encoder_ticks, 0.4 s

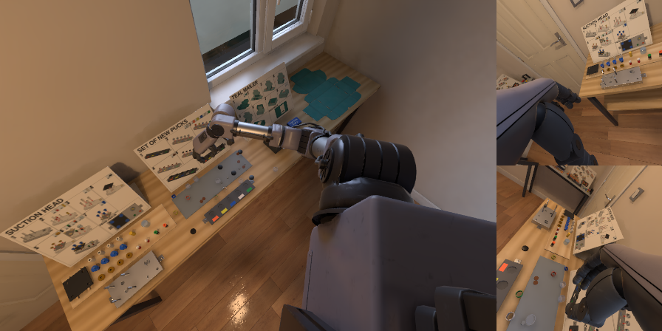R joints -2 41 99 63 -65 -38, 448 -417 282, 0 0 -100, 77 64 -1, 30, tips 15 24 124, 22 69 126, 5 69 125, -11 40 66, -27 38 60. L joints -29 20 141 8 -74 16, 320 309 353, 0 0 -100, -100 0 0, 96, tips 15 12 123, 26 -105 124, 5 -106 125, -16 -106 122, -40 -102 103. Torso joints 778. Base. Camera 175 -61 1031, 11 -43 -89, -97 -25 0
2026,2513,3170,2763,1313,1612,30,15,24,124,22,69,126,5,69,125,-11,40,66,-27,38,60,1720,2271,3649,2142,1209,2228,96,15,12,123,26,-105,124,5,-106,125,-16,-106,122,-40,-102,103,778,0,0,2048

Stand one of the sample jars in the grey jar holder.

2025,2513,3170,2764,1315,1611,30,15,24,124,22,70,126,5,69,125,-11,40,66,-27,38,60,1721,2272,3649,2142,1208,2227,96,15,12,123,26,-105,124,5,-106,125,-16,-106,122,-40,-102,103,778,-49,-40,2111
